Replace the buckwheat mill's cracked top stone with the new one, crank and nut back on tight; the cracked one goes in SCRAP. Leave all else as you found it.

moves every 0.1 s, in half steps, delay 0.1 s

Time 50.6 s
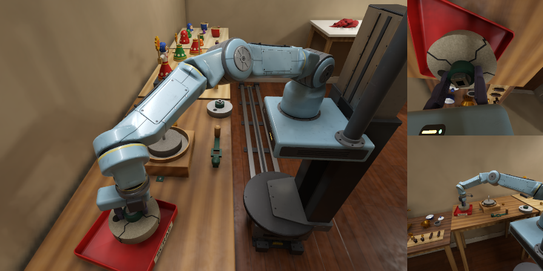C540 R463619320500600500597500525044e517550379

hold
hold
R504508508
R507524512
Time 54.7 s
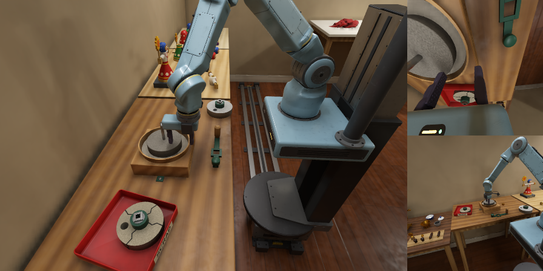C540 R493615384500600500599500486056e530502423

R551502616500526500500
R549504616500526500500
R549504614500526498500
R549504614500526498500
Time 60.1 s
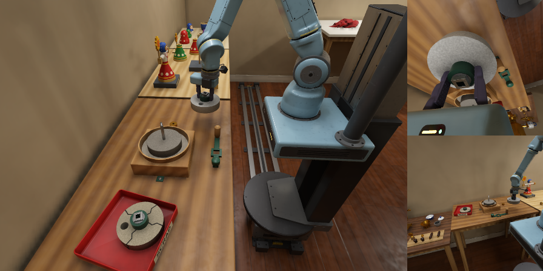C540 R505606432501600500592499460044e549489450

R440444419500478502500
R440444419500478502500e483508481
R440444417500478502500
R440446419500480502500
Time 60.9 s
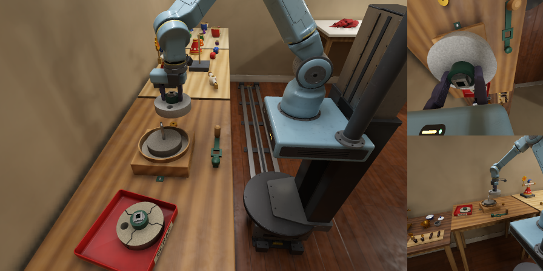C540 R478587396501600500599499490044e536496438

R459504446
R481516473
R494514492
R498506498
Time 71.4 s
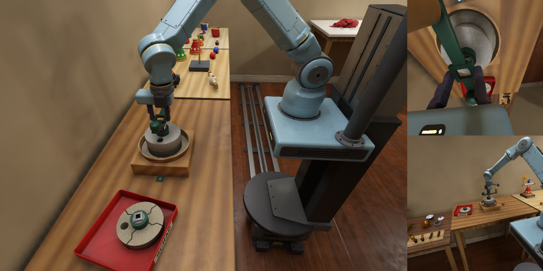C540 R472598388500600500600500491039e526504432

hold
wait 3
R496514500508500492500
R494528500515500485500
R494526496511500487500
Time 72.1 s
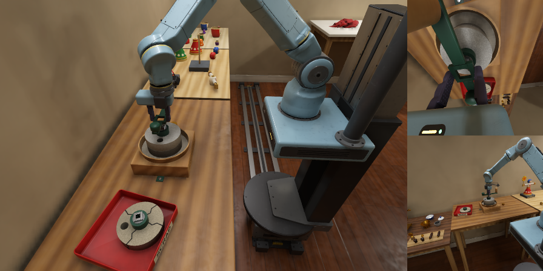C540 R471601388504600504600496491039e523508429

R500512500
R504504504
R504502506
R506500506
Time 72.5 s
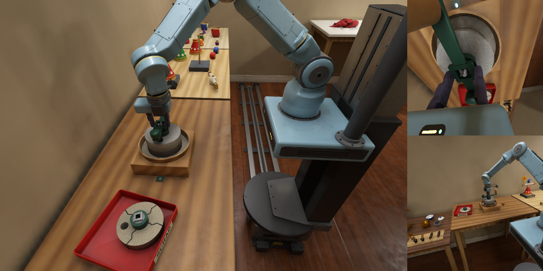C540 R471604388508599507599493491039e522509428

R506502506500500502500
R504502506496500506500
R504504504492500508500
R502506504492500508500
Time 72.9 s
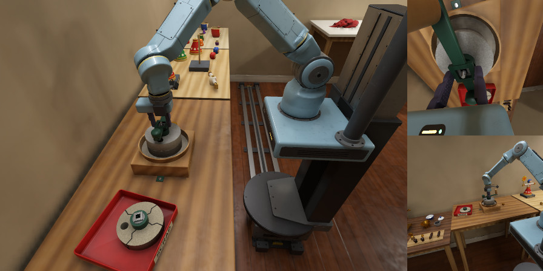C540 R472604388504600504600496491039e523508430

R502508502494500508500
R500508500
R498506500
R498504500500500500500
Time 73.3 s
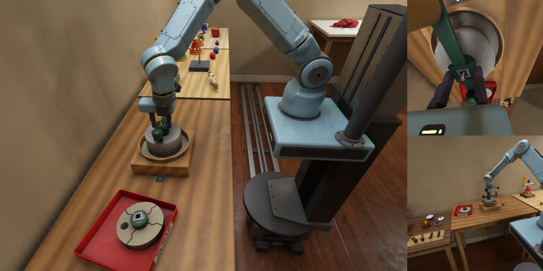C540 R472606388500600500600500491039e523508431

R500500500
hold
hold
R500502500500500500510
hold
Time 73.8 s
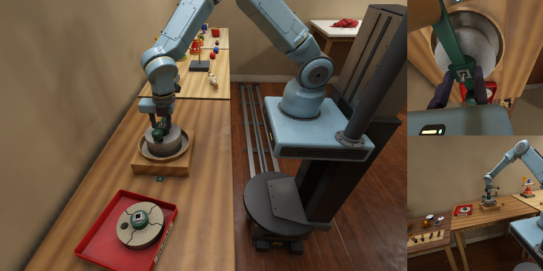C540 R472606388500600500600500491040e523508431

hold
hold
R502496500
R504490500
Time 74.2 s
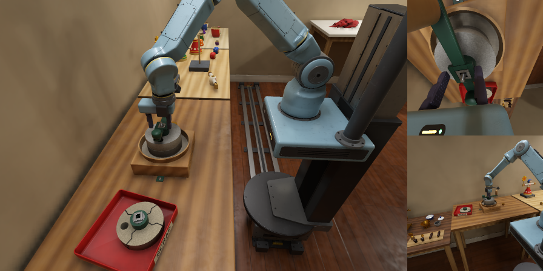C540 R472606388500600500600500491050e523507431

R506468500e512488509
R504440500
R501412512
R499396530500498500500
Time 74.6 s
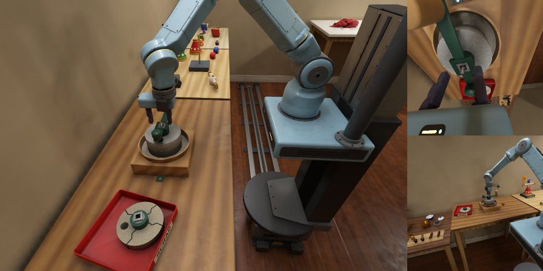C540 R473597389500600500600500491050e529502433

R501418562500492498500
R500464594500482498500
R499510614500476500500
R499544616500474500500
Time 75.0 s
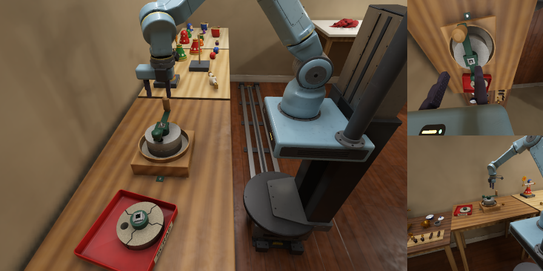C540 R473583404500600500600500501050e536496444

R501568606502472500500
R500588596502472500500
R500600578500474500500
R501610560500476500500
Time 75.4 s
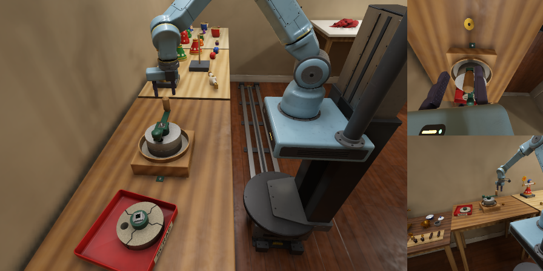C540 R473599427500600500598500521050e532502456

R500618542500482500500e450560536
R501616526
R501596514
R500558504
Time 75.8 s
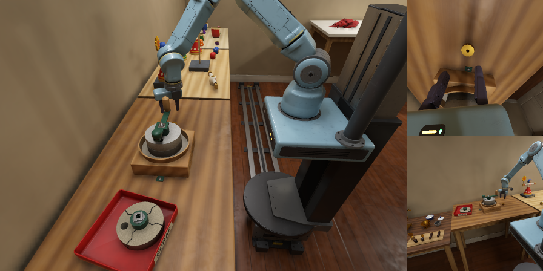C540 R473624435500600500595500531050e522515461

R500530500
R500512500
R500504500
hold
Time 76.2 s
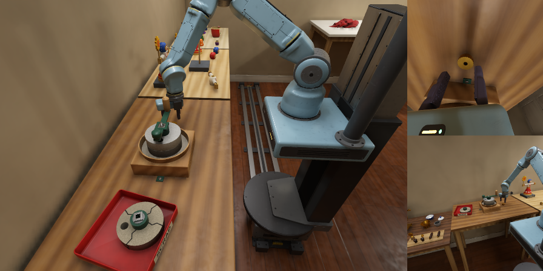C540 R473630435500600500595500531050e520517461

hold
hold
R500514500
R498528498
R498532498
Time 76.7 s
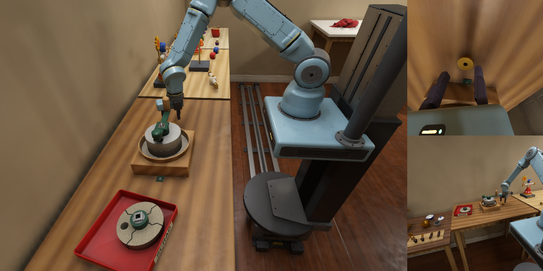C540 R473632435500600500595500531050e518519461

R500530500
R498524498
R494516498
hold
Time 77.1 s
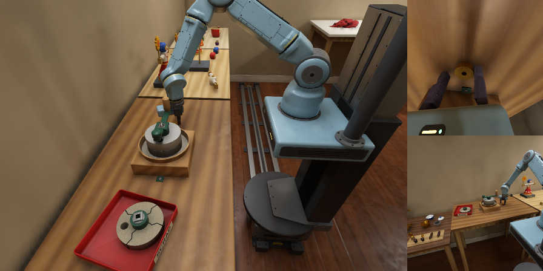C540 R472638435500600500595500531050e516523460

R498502500
R498500500500500500460
R500500500500500500460
R500500500500500500460
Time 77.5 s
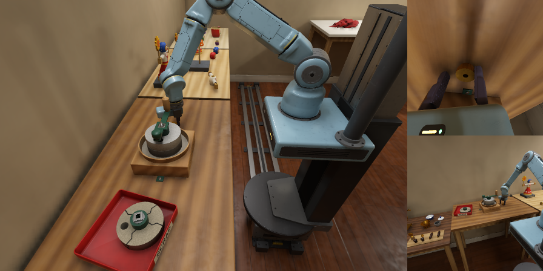C540 R472639435500600500595500531044e515523460

R500500500500500500461
hold
hold
hold
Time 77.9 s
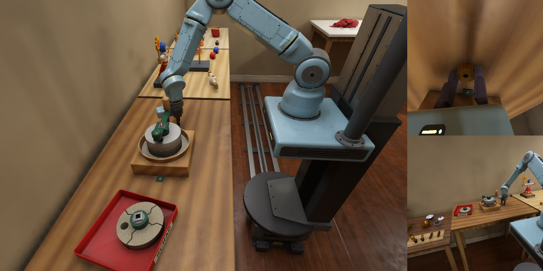C540 R472639435500600500595500531030e515523460

hold
R500484500
R500464500
R500428500
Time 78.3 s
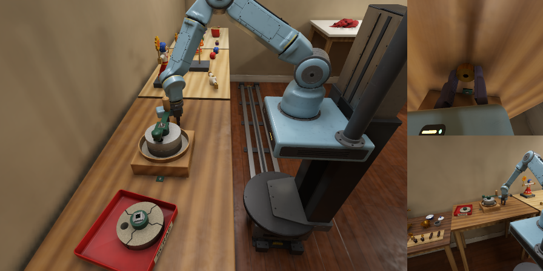C540 R472637435500600500595500531030e517521460

R500396500
R500380500
R500372498500498500500
R499372486500492498500
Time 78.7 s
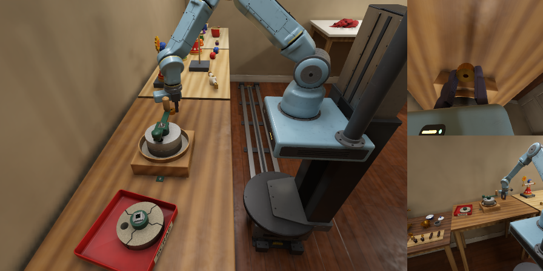C540 R472614435499600500595501531030e529507461

R499380470500482498500
R494388448502460500500
R493402426502438500500
R492420406500428500500
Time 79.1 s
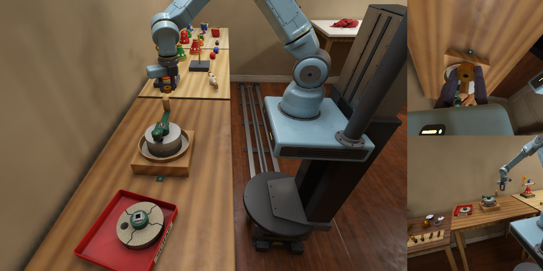C540 R471588426499600500586500552030e537498456

R489438392500424498500e482506467
R491468384500426498500e464522462
R489500384500434500500
R492538412500456500500
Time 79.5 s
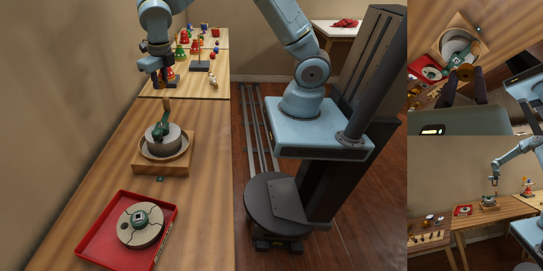C540 R469578403500600500545500589030e530502447

R495566444500478500500
R497564474
R498544492
R500524500498500502500
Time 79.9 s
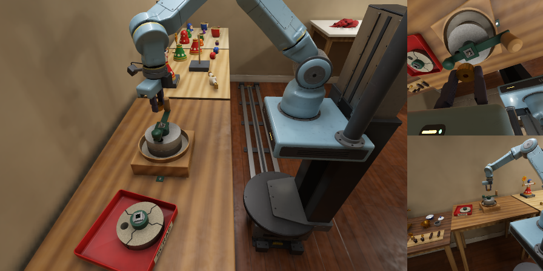C540 R468590392501600500531500595030e523508443

R500514500
hold
R502502500
hold
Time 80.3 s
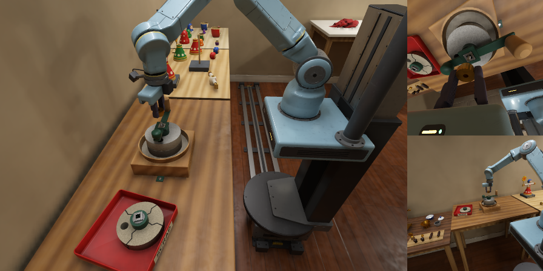C540 R468592392500600500531500595030e523509443

R500500500
hold
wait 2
R500512502
R500524502
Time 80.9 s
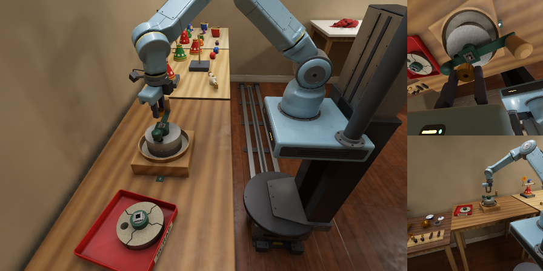C540 R468593392500600500531500595030e523509444

R500528502
R500524500
R500518500
R500516500
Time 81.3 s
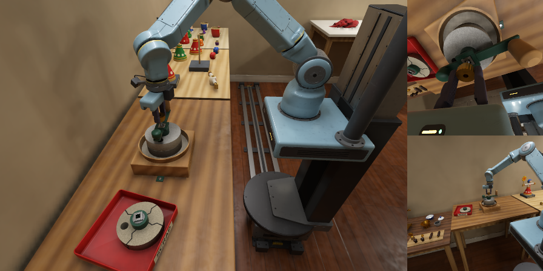C540 R468598392500600500531500595030e521511443

R500512500
R500512500
hold
hold
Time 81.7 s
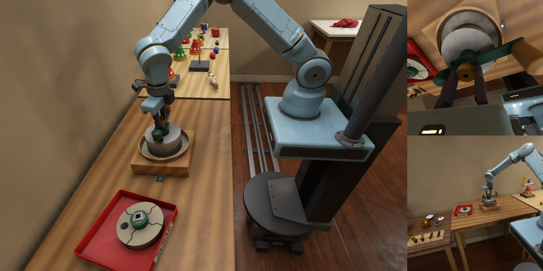C540 R468601392500600500531500595031e520512443

hold
R504500498500542500504e514478467
R510500496500586500500e526466447
R510500494500604500500e524472453
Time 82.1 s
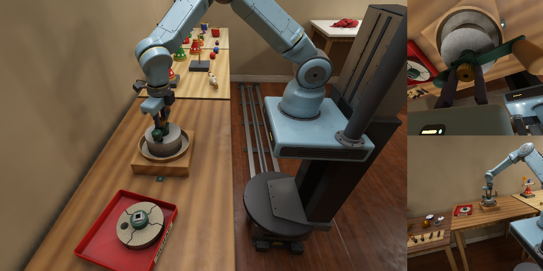C540 R469601392500600500550500587030e522509438

R510500492500606500500
R508500490498604500500
R505500488498604500500
R503500488500606500500
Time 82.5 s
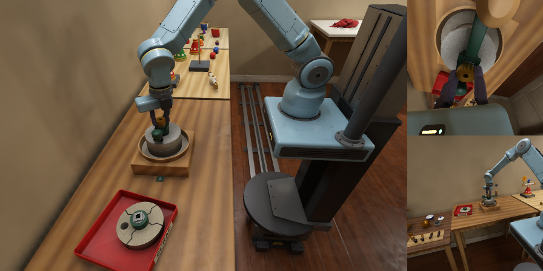C540 R471601389500600500597500525031e526505430

R499500486500610500500
R497500486500614500500
R493502488500616500500
R492502490498614500500
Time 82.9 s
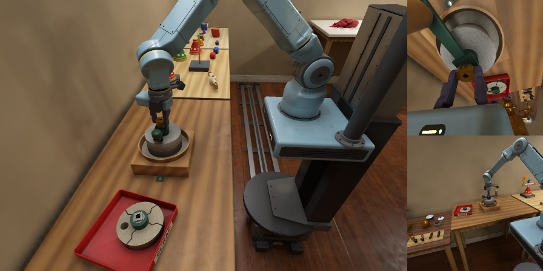C540 R470601386500600500584500445031e528504421

R490502492498614500500
R488502495500618500500
R488502499500618500500
R486502501498620500500
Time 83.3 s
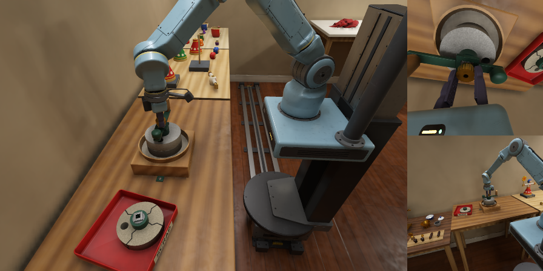C540 R467602385500600500512500401031e529505412

R486502505498622500500
R488502507498620500500
R490502510498618500500
R493502512498618500500
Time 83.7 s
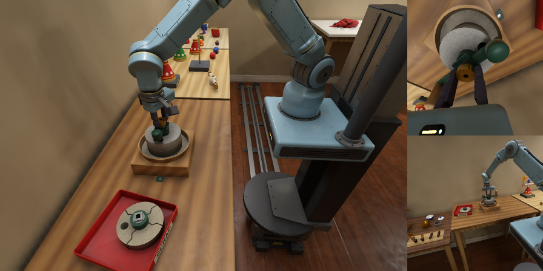C540 R464602386500600500429500429031e530507404

R497502514498618500500
R499504514498618500500
R503504516498618502500
R505504516500616502500
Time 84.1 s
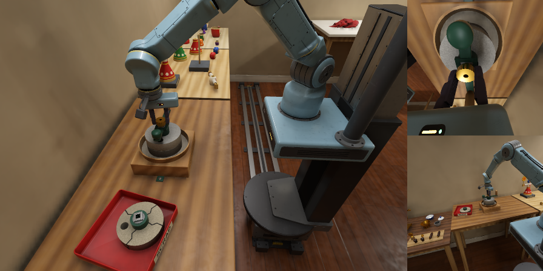C540 R463602389501600500401501511031e532508397

R509504514500618500500
R511504512500612502500
R506504508500568502500
hold
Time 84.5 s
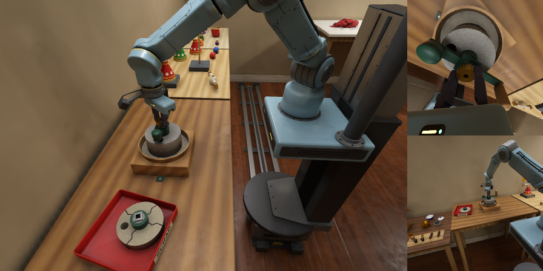C540 R464602392500600500440500580031e535509390

hold
R500504502500500500500
R498504500500492500510
R492504498502450500508
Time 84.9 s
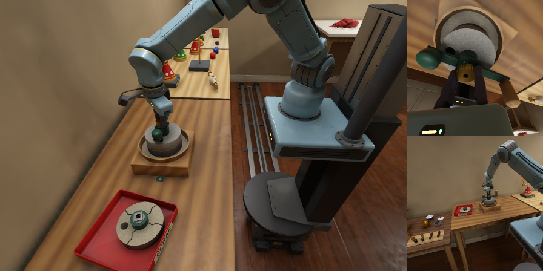C540 R465602392500600500444500583031e535510390

R486504495502404500500
R487500489500384500500
R491498482500382500500
R497500480502382500500
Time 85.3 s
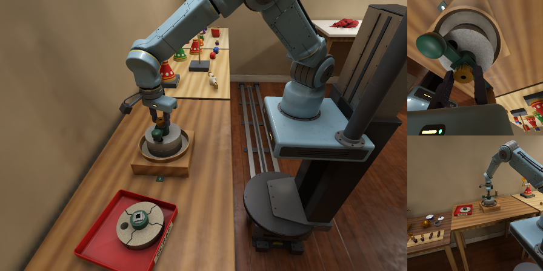C540 R462602390500600500404500527039e531509398

R501500480502382500500
R507498482500382498500
R511498483500382498500
R513500485502382500500
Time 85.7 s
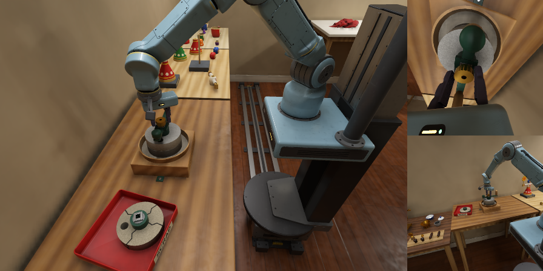C540 R463602386500600500419500442039e530507405

R515500487502382500500
R520500493500382500500e494490540
R520500499500380500500e494490544
R520500503502380500500
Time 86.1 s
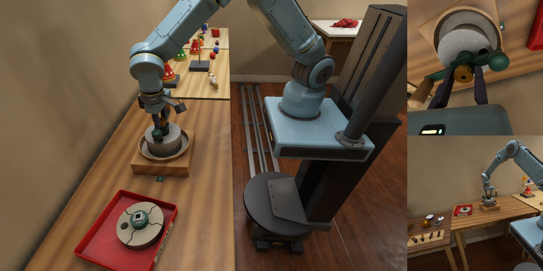C540 R467602384500600500494500400039e529505413

R520500505502382500500
R516500509500384500500
R513500513500386500500
R511500516502386500500
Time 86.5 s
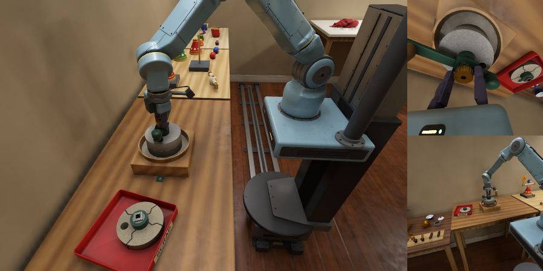C540 R470602385500600500574500432039e528504421

R507498516502388500500
R503500518502388500500
R499502518500392498500
R497500518500392498500
